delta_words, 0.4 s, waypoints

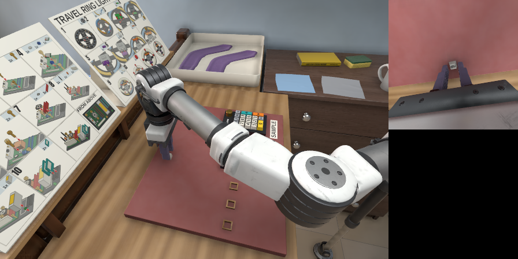R -102 472 437, 0 100 -1, -20 -1 -98, 24. Camera 1387, -4 67 74, 100 6 0

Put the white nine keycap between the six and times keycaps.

R down 12 tipaway 0
